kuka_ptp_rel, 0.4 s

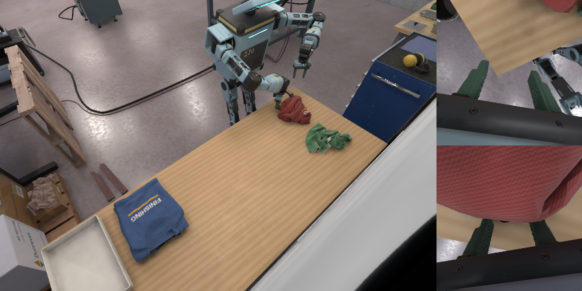R joints 82 5 -111 88 -107 68 -120, 360 25 19, 0 0 -100, 47 -88 0, 51. L joints 92 60 -100 128 75 -76 30, 344 244 163, 7 -5 -100, -64 -77 0, 60. Torso joints 514. Base. Camera 1088 -1109 1207, -48 36 -80, 63 78 -3

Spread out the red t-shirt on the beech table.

R: PTP_REL {A1 -0.28, A2 -0.07, A3 -0.15, A4 -0.31, A5 -0.19, A6 -0.22, A7 -0.09}
